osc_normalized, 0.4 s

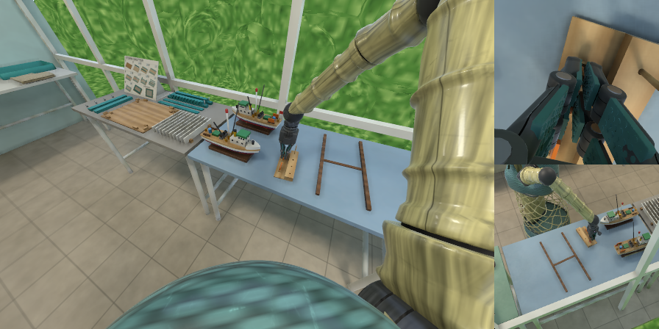R 742 -314 838, 0 0 -100, -49 -87 0, 4. Base. Camera 131 -14 1407, 70 -12 -71, -16 -99 0

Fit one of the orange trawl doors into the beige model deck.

[0.006, 0.001, 0.288, 0.001, 0.001, 0.056, 1.00, 0.000, 0.000, 0.000]
